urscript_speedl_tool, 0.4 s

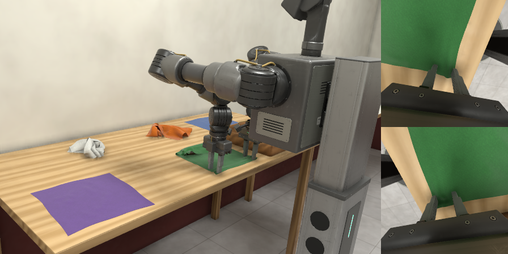R 295 531 1432, 0 100 0, -68 0 73, 35. L 132 531 1266, 0 100 0, 68 1 -73, 35. Base. Camera 1346, 2 28 96, 100 -7 0

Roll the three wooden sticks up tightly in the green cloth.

speedl(in_tool([0.000, 0.001, 0.009, 0.00, 0.00, 0.00]), a=5) # right
rq_move(174) # right
speedl(in_tool([0.000, 0.001, 0.011, 0.00, 0.00, 0.00]), a=5) # left
rq_move(173) # left
set_base([0.000, 0.000, 0.000])
